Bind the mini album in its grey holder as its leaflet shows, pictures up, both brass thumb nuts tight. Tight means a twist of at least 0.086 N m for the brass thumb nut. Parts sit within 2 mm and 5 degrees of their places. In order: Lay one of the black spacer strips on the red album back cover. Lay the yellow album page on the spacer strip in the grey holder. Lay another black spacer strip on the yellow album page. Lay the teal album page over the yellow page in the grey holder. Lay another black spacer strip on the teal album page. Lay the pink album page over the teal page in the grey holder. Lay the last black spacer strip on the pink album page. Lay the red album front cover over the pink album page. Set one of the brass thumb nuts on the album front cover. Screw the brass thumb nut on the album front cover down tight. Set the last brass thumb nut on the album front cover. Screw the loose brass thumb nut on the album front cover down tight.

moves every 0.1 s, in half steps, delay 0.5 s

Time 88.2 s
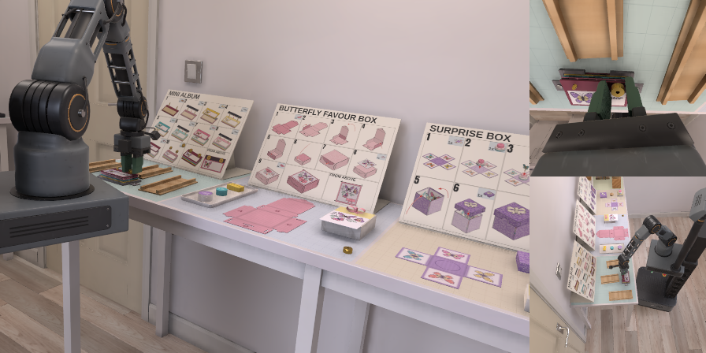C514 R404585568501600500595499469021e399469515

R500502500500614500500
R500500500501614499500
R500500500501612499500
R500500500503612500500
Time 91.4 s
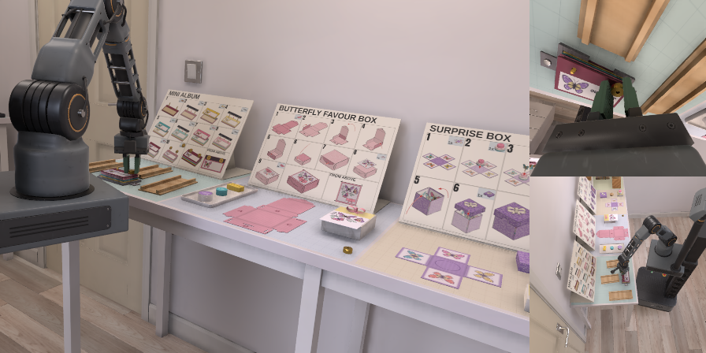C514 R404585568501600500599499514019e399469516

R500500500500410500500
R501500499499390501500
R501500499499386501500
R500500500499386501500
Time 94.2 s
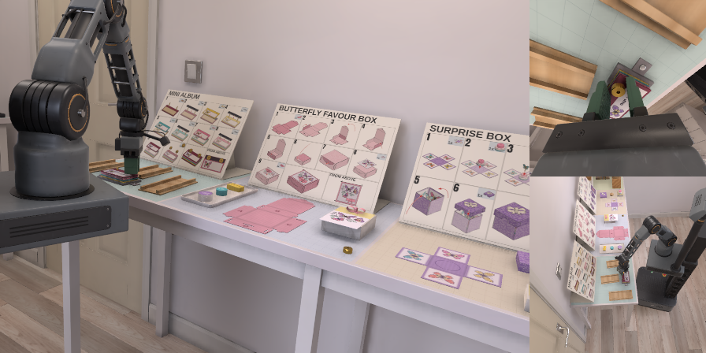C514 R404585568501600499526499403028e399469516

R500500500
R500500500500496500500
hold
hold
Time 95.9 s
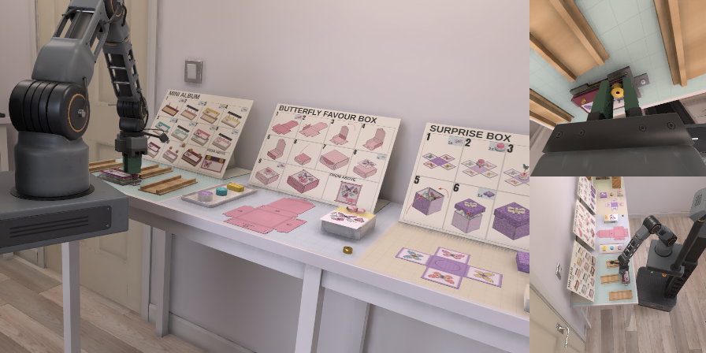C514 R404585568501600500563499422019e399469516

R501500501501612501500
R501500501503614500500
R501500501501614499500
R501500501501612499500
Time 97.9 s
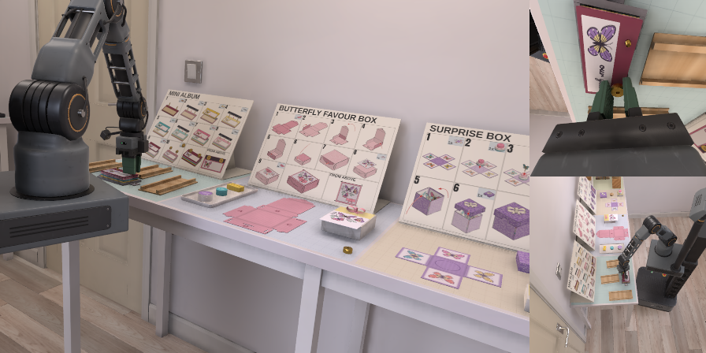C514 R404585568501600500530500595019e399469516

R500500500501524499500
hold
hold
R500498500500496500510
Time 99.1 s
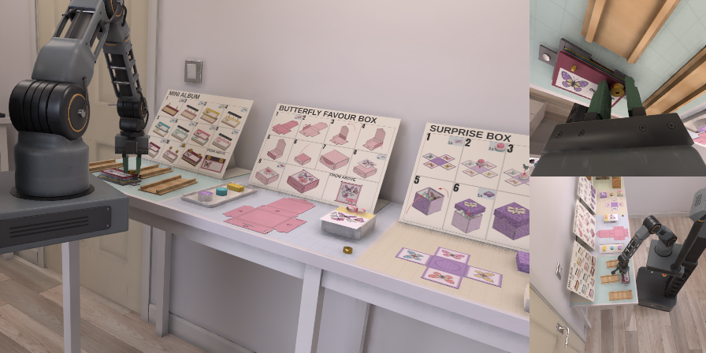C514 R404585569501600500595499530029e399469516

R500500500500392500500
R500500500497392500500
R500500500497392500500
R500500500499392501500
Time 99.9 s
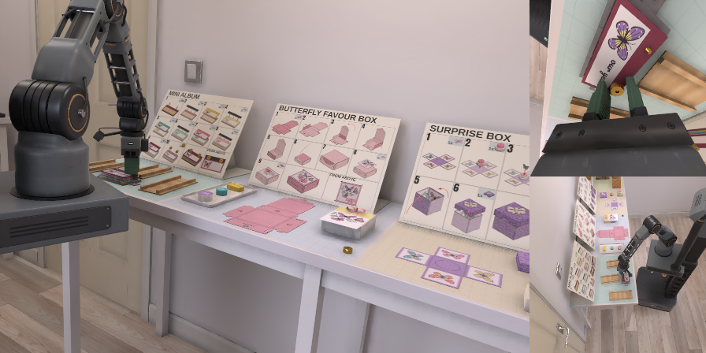C514 R404585568501600500472500596028e399469516

R500500500499392501500
R500500500497394500500
R500500500497394500500
R500500500499392501500
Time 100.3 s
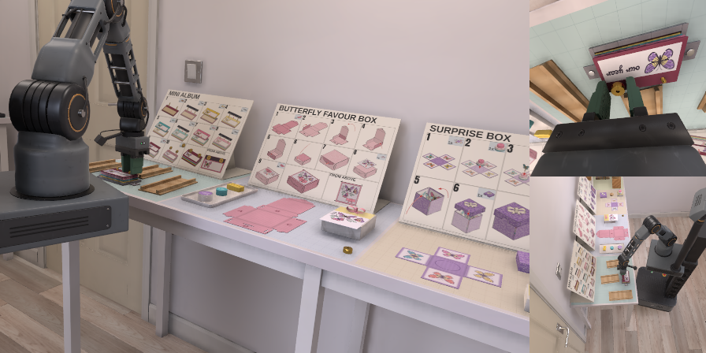C514 R404585568501600499412501548028e399469516

R500500500499392501500
R500500500500392500500
R500498500499392499500
R500498500497392500500
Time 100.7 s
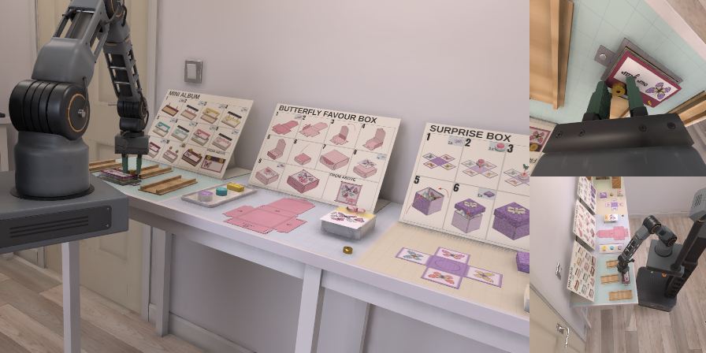C514 R404585568501600500404501472028e399469516

R500500500499392501500
R501500499499394501500
R501500499500394500500
R500500500500392500500
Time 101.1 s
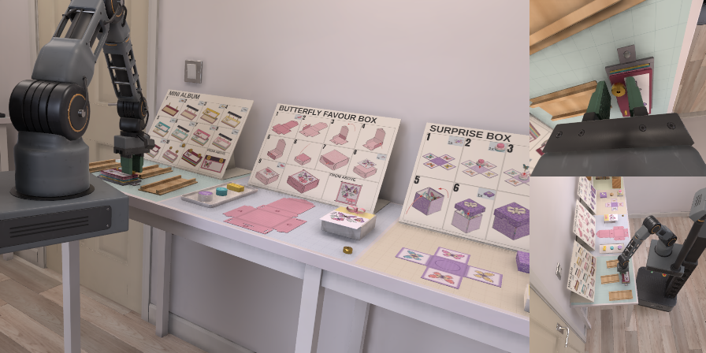C514 R404585568501600500452500412028e399469516

R500500500497398500500
R500500500497436500500
R500500500500476500500
hold
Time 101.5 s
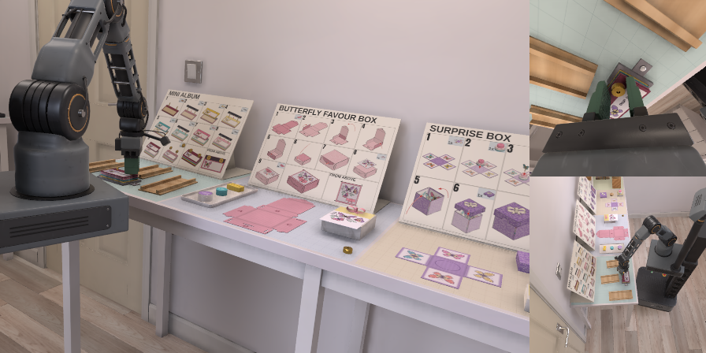C514 R404585568501600500519499402028e399469516

hold
R500500500500506500485
R500500500500510500500
R500500500500512500500
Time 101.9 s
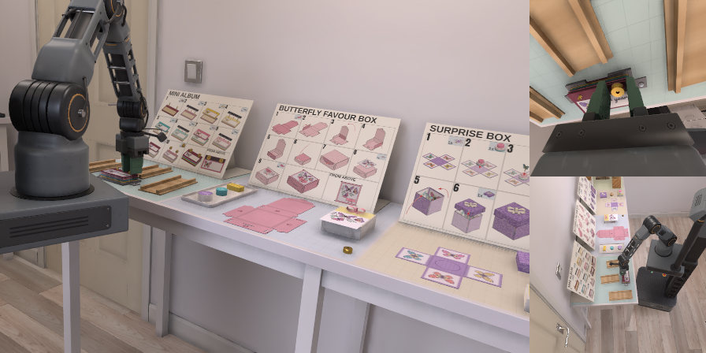C514 R404585568501600499582498442028e399469516

R500500500500520500500
R500500500500554500500
R500500500503590500500
R500500500503608500500
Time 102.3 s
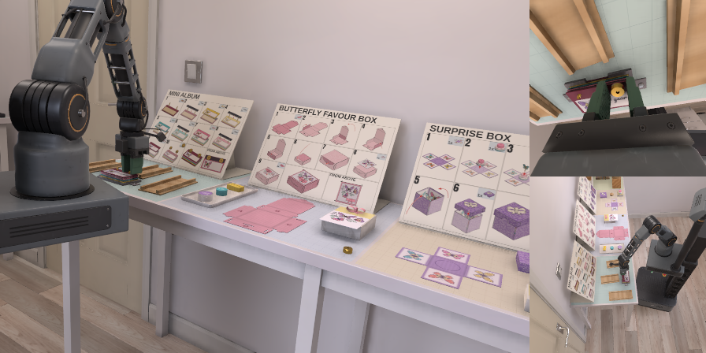C514 R404585568501600500582499442028e399469516

R500500500503612500493
R500500500501612499504
R500500500501612499500
R500500500503614500500
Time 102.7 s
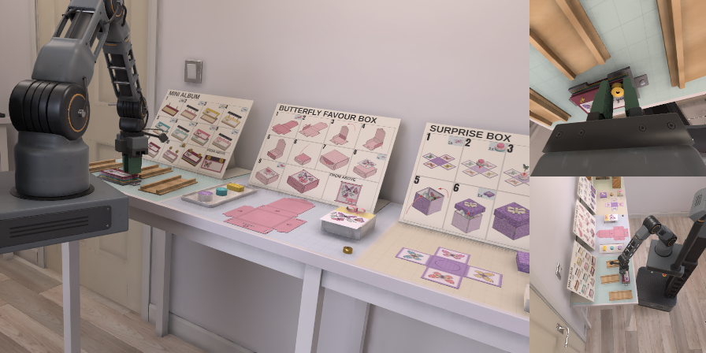C514 R404585568501600499568499427019e399469516

R501500501503614500500
R501500501503612500500
R501500501503612500500
R501500501503614500500
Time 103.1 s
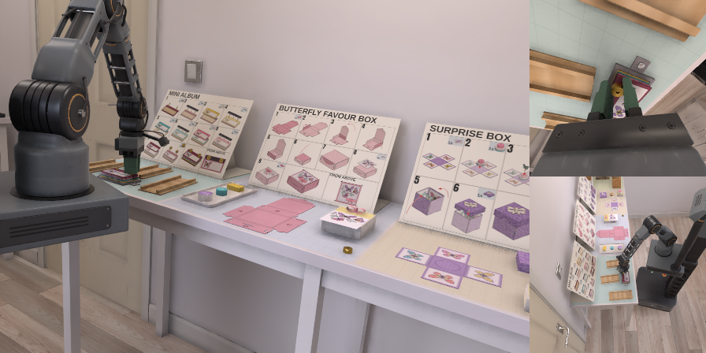C514 R404585568501600500505500400019e399469516

R501500501501614499500
R501500501503612497500
R501500501503612497500
R501500501501612499500
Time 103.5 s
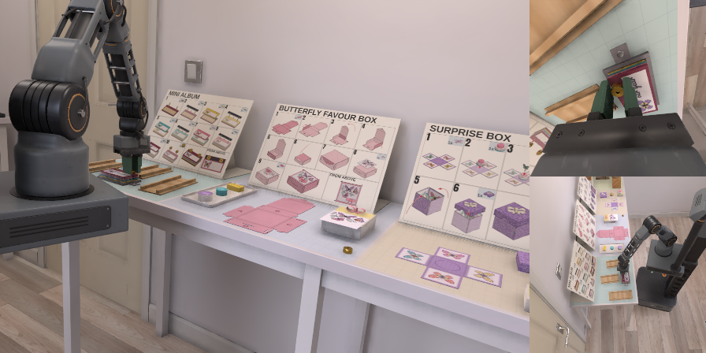C514 R404585568501600499423500436019e399469516

R501500501501612499500
R501500501501612499500
R501500501503612500500
R501500501503614500500
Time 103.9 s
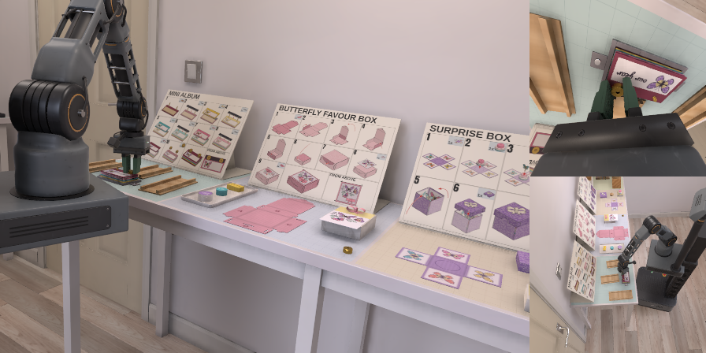C514 R404585568501600499401501513019e399469516

R501500501501610499500
R500500500501590499500
R500500500503570500500
R500500500503560500500
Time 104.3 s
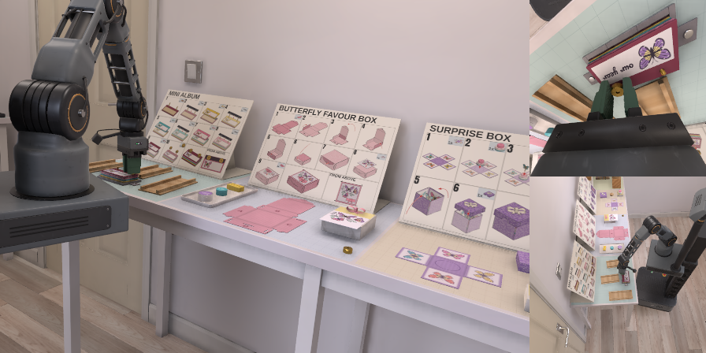C514 R404585568501600499442502581019e399469516

R501500501501554499500
R501500501501542499500
R501500501500528500500
R501500501500522500500
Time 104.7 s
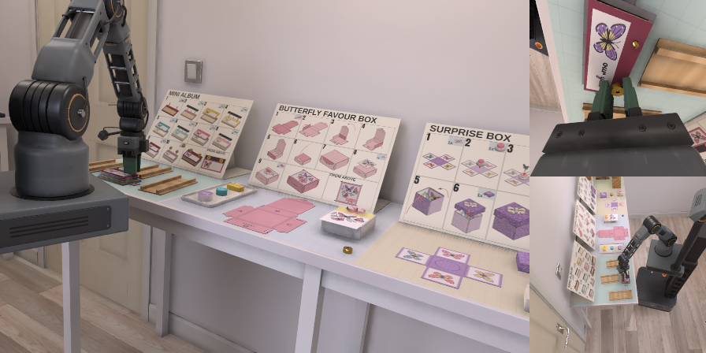C514 R404585568501600499514501599019e399469516

R500500503501520499500
R499500501503518500500
R500500500501518501500
R501500501500512500500
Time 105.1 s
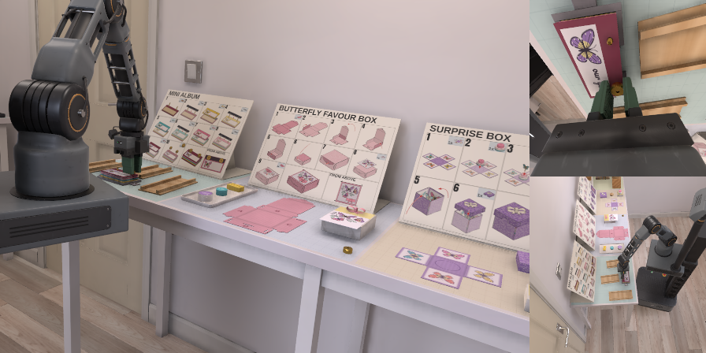C514 R404585568501600499550500587019e399469516

hold
hold
R501500501501516499500
R501500501501532499500
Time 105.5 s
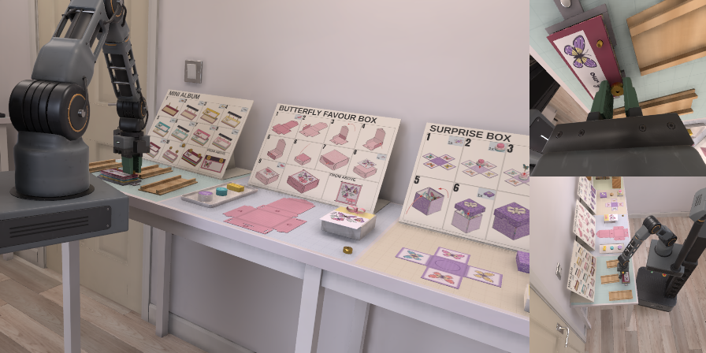C514 R404585568501600500562499579019e399469516

R501500501503538500500
R501500501501538501500
R501500501500538500500
R501500501501536499500
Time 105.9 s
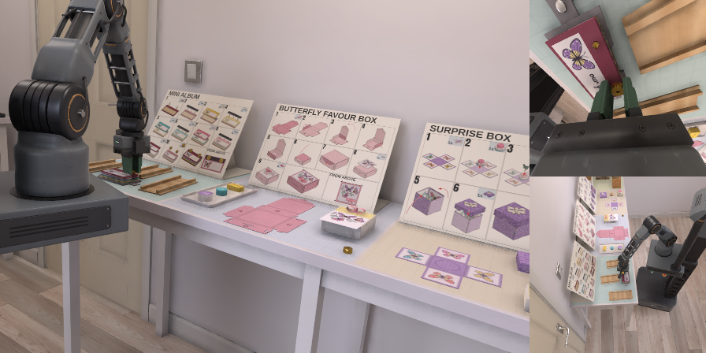C514 R404585568501600499566500575019e399469516

R501500501501524499500
hold
hold
R501500501501502499515
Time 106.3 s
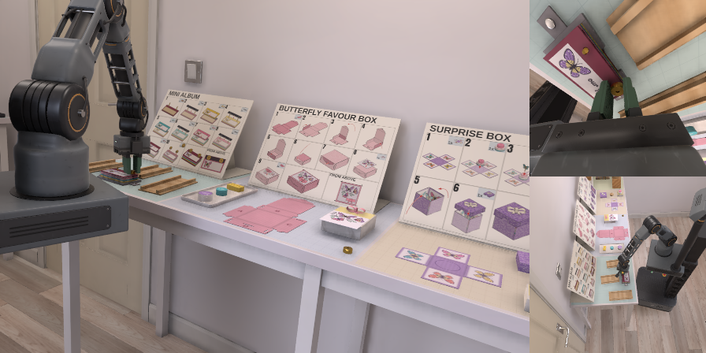C514 R404585568501600500582500557019e399469516

hold
hold
hold
hold
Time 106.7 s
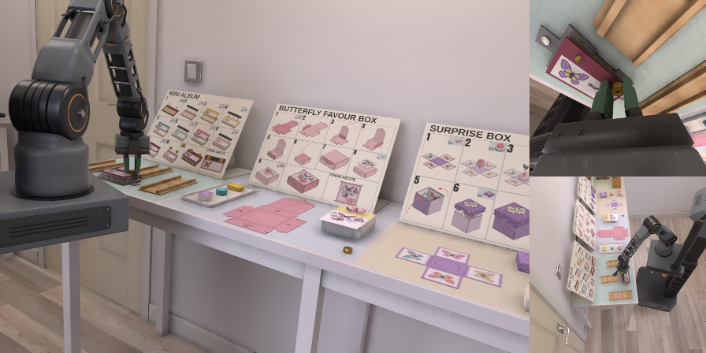C514 R404585568501600499591499542019e399469516

hold
hold
hold
R499486499
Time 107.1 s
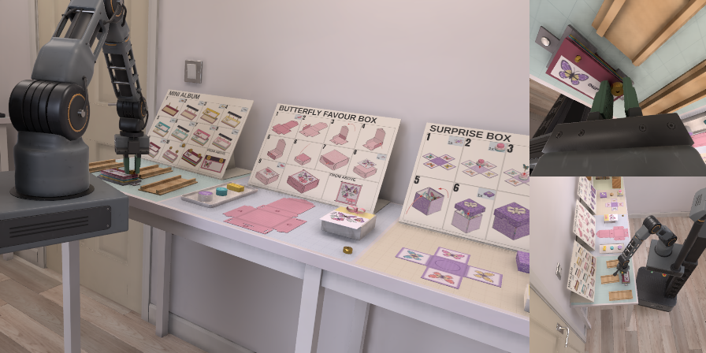C514 R404585568501600500591499541019e399469516

R500466497
R507442493
R519426488500498500500
R540426475507492499500
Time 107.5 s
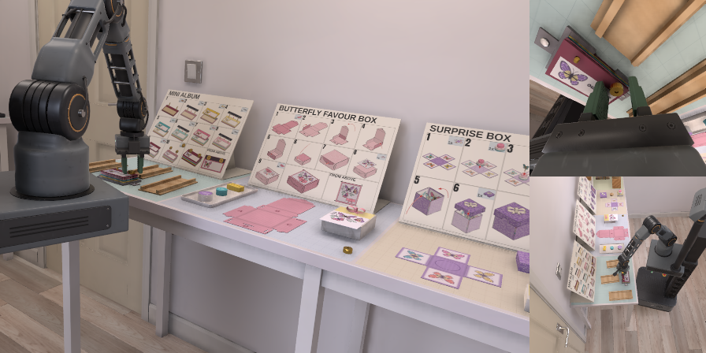C514 R404585568501600500591499541034e399469516

R561436460516486496500
R578456449527482490500
R588476445534480483500
R593490443533480476500
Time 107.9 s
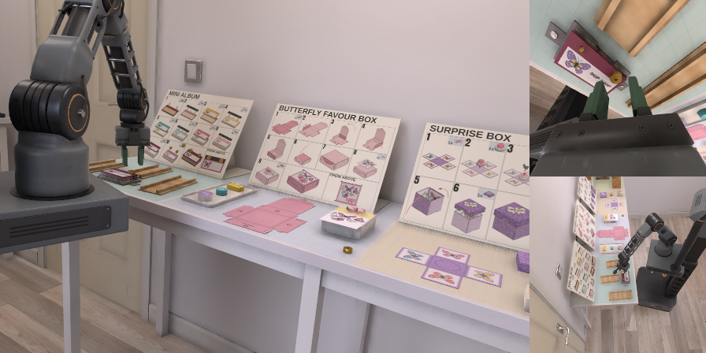C514 R405576567501600500591499541034e399466511

R593496440526480475500
R593498438513482476500
R594500436502484479500
R593502435492484480500
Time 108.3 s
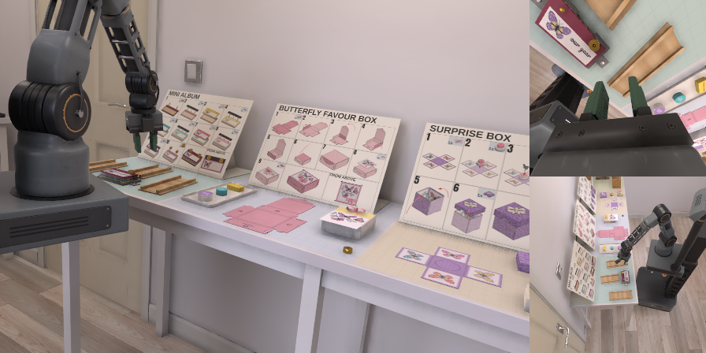C514 R418565559505599515586488550034e401457495

R593502435488484481500
R593500432486484483500
R594500430486484483500
R594502430485484484500
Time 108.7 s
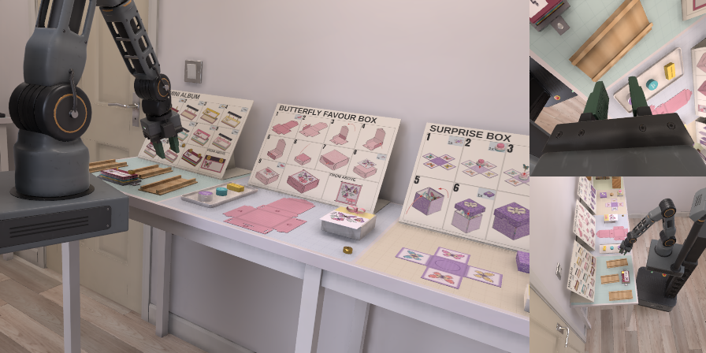C514 R438564546518593532575466557034e403453482

R593502432483484486500
R594500433485484487500
R593500432483484488500
R594500430483484488500
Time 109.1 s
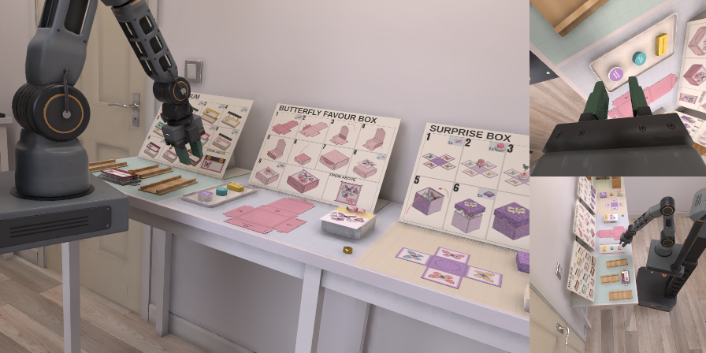C514 R457563533526593528562462568034e407453479

R593502432483484488500
R593502432483484488500
R593500432483484491500
R591500433483484491500
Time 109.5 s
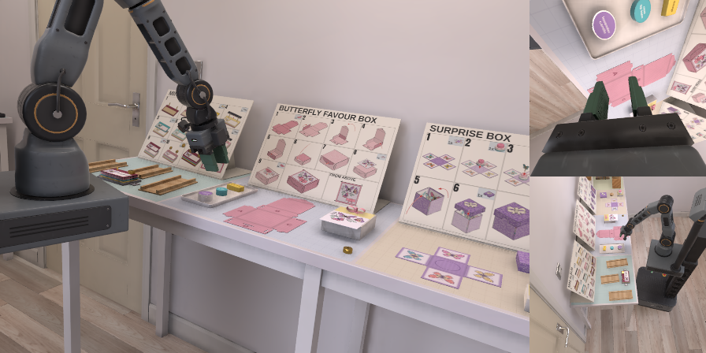C514 R476563519532592522550464579034e413454478

R593502432483484491500
R591502433483484494500
R591502433483484497500
R589502433483484508500
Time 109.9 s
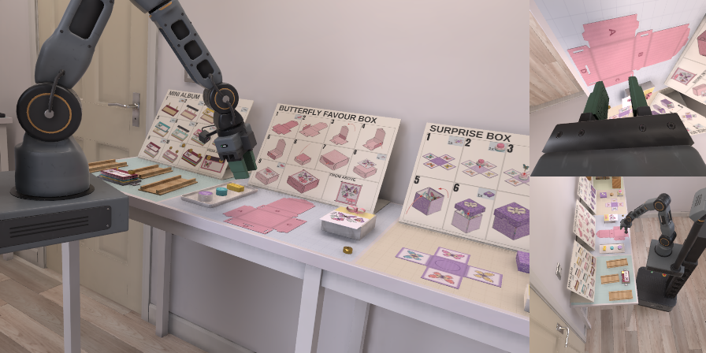C514 R496564505537592515537470588034e422456477

R587504432481482524500
R584504432484482538500
R580506433487482544500
R574512439491484539500
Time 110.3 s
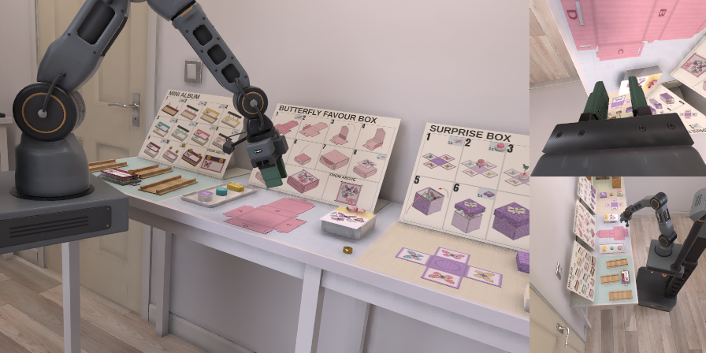C514 R515563492540591509525479595034e432461474

R570520443495486532500
R564538448498492521500
R557560455
R539568471
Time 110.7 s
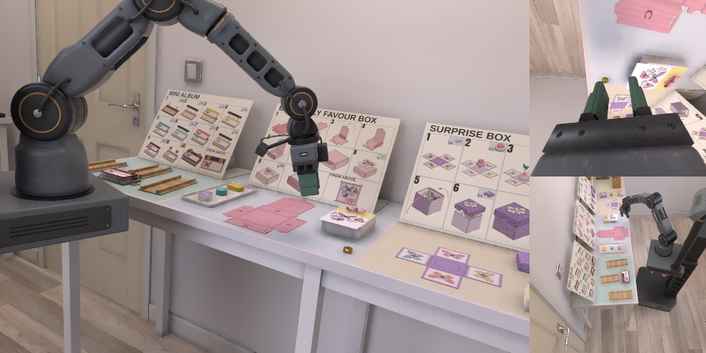C514 R533564478520598502514495599034e447471471

R521562488
R510540496
R504520499
R501508501
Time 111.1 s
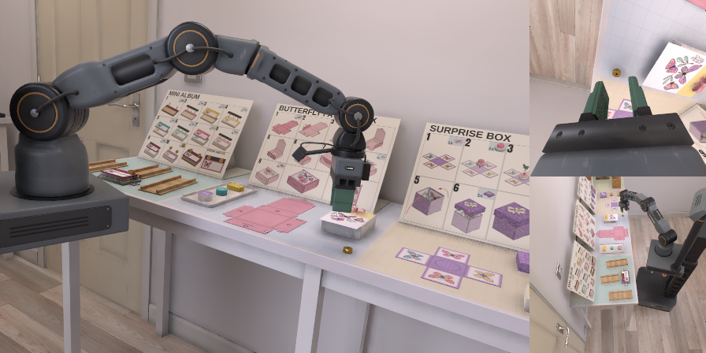C514 R547570466499600500506500600034e465494466

R499504501
hold
hold
R500500500
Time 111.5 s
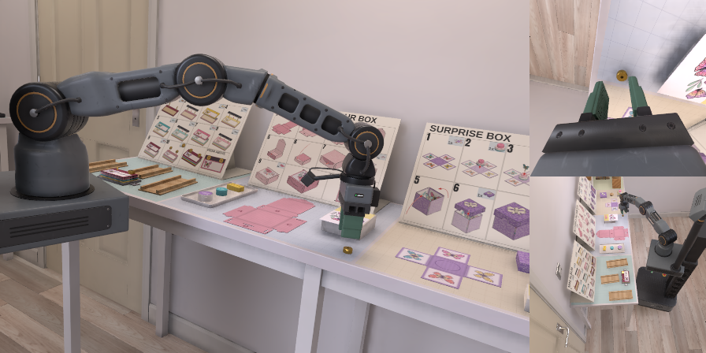C514 R552581463500600500506500600034e470508464

hold
hold
R501508504
R506520509
R507526510
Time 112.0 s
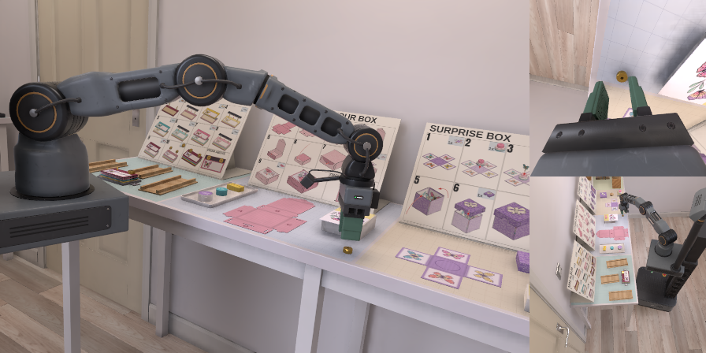C514 R552582463500600500506500600034e470508464

R503526506
R500524503
R500526500
R500522500
R500512500
R500504500
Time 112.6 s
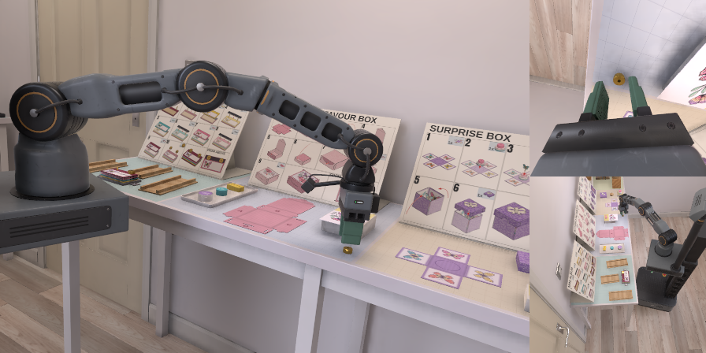C514 R553585465500600500506500600034e471512465

hold
hold
hold
R500500500500500500466
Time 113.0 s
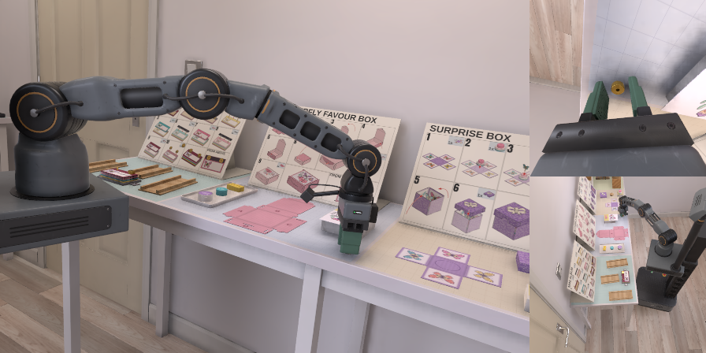C514 R553590465500600500506500600034e472515465

hold
hold
hold
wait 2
R500494500
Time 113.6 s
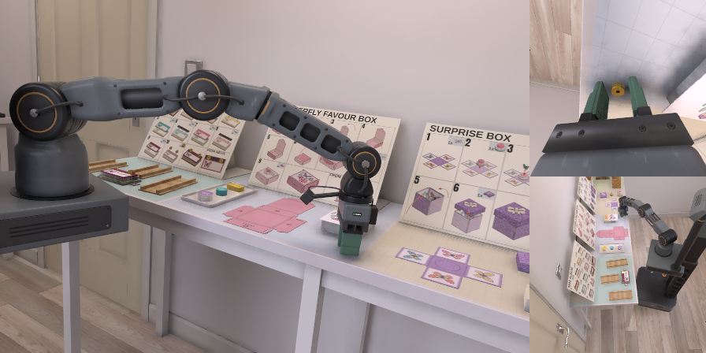C514 R553591465500600500506500600034e472515465

R500478500
R499458501
R494434506
R486418511500494497500
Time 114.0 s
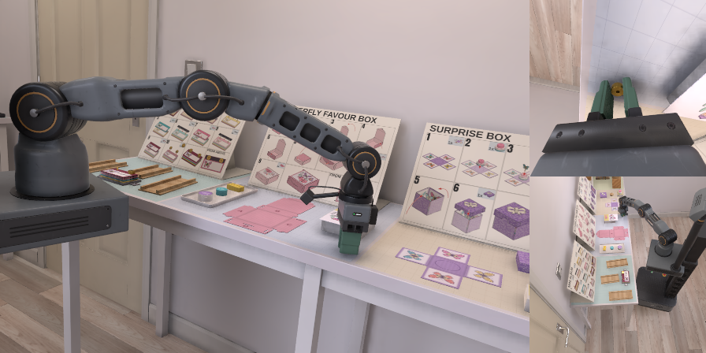C514 R553591465500600500506500600019e472515465

R471414522500478489500
R457422533499464479500
R447442543496458470500
R441462549495458463500
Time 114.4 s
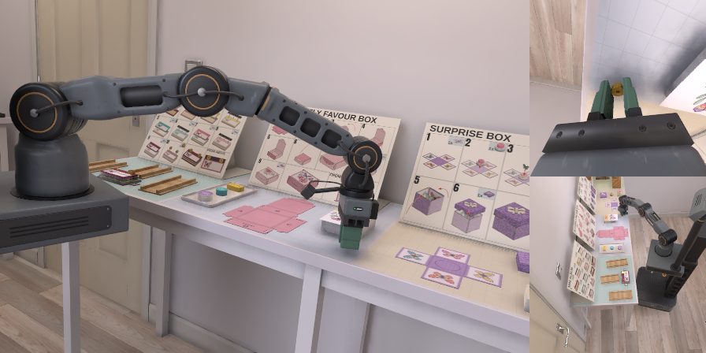C514 R553586465500600500506500600019e472512465

R433478554495458460500
R421488560493454462500
R413496565490450470500
R409500567490450484500
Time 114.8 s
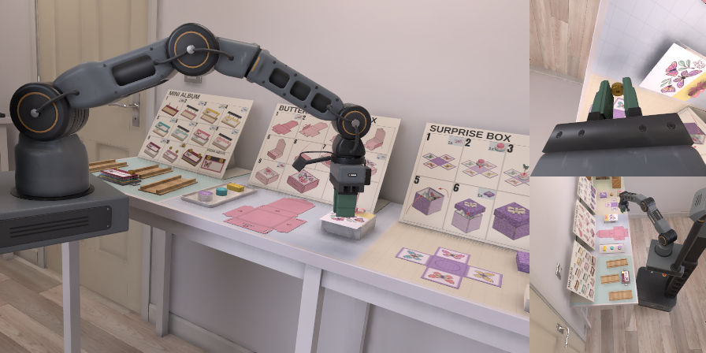C514 R547570469509600501492500600019e463491467

R409500567487452496500
R409502567486452500500
R407502568487450501500
R406502567489450503500
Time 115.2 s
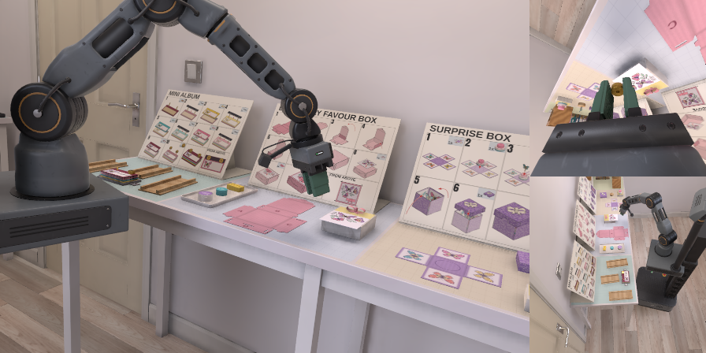C514 R533564480536593504463511592019e446470471

R406502567489450503500
R407502568489450500500
R407500568490450498500
R406500567492450500500
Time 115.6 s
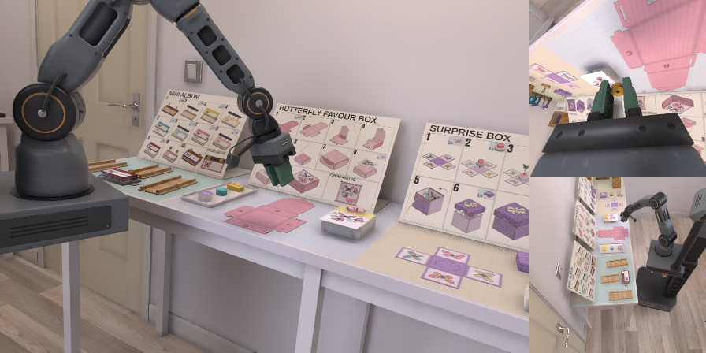C514 R513563494541591509434523572019e432461475

R407502568492450500500
R407502568492450500500
R406500570493450498500
R404500568493450498500
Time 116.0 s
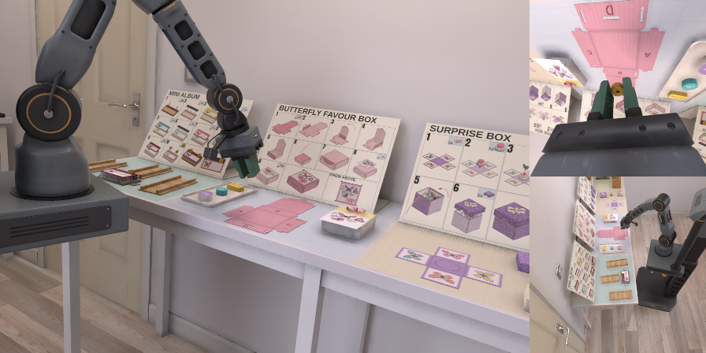C514 R494564508537592516413528541019e422457477

R406500570496448499500
R404502571496448499500
R403502569496450499500
R403502569496450499500
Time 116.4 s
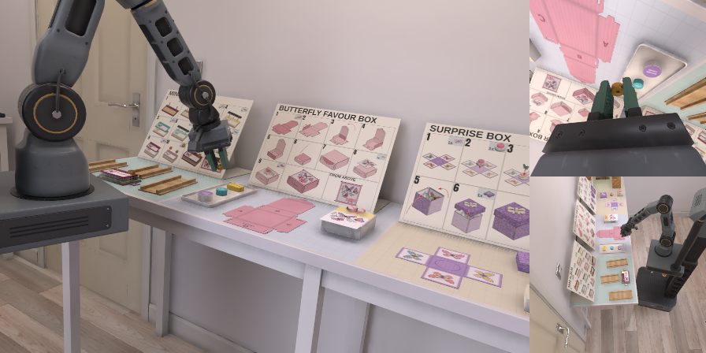C514 R474564522532592522405532505019e413454478

R404500568497448497500
R404500568497448497500
R403500567492450497500
R403502567482450501500
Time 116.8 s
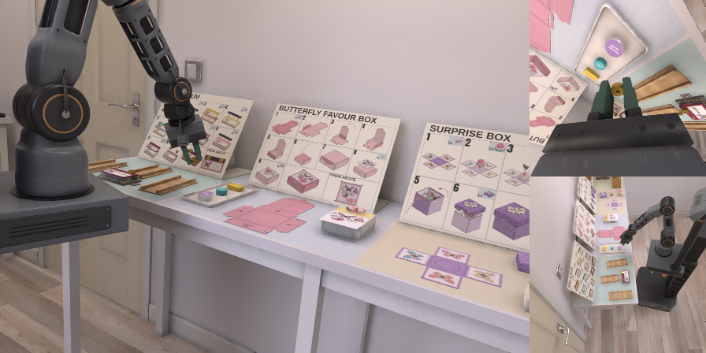C514 R454564535525592529411534469019e406453479

R403502564472448505500
R403504561460448508500
R404506560459454507500
R406512561462460504500
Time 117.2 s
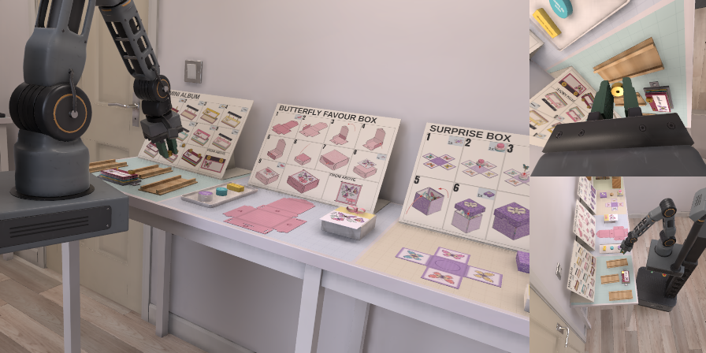C514 R434564549516593534430535438019e403453482

R412526558473472504500
R420544553486488503500
R440556542
R466558525
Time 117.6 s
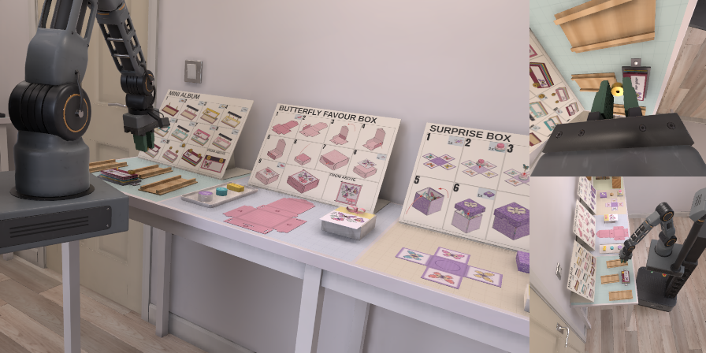C514 R413564562504598520458519411019e400456493

R489546511
R499526504
R499510501
hold
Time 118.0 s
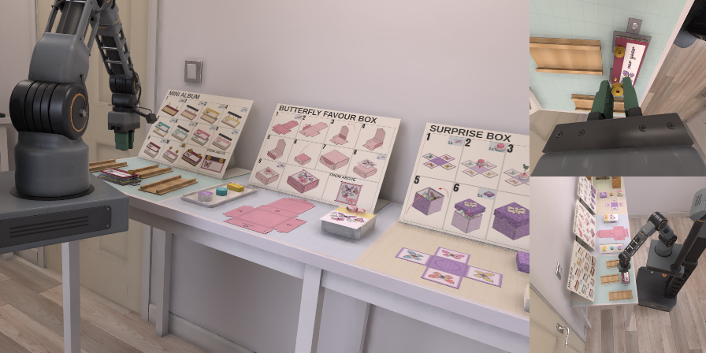C514 R395569573500600500478500402019e395464509

hold
hold
hold
hold
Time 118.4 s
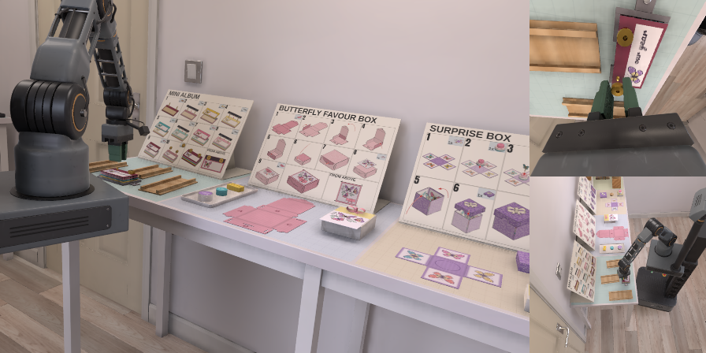C514 R390578576500600500478500403019e393469516

R500508500
R500514500
R500516500
R500516500
R500514500
R500512500
R500508500
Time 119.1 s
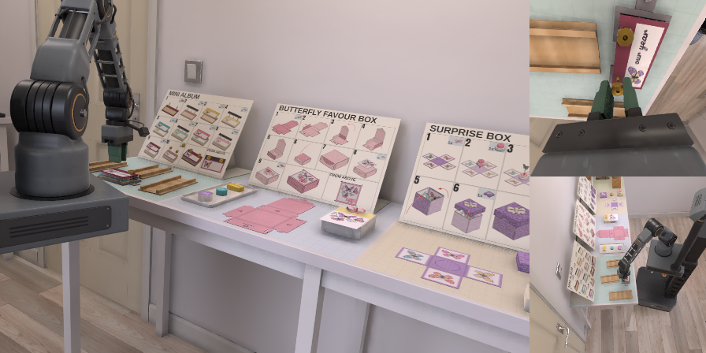C514 R390579576500600500477500403019e393470517

R500508500
hold
hold
R500502500500542500500
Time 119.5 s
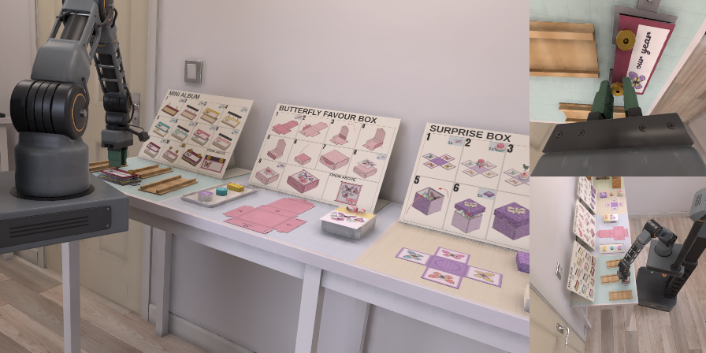C514 R390583577500600500477500403019e393472518

R500502500500586500500
R500502500500604500500
R500502500500606500500
R500502500500606500500
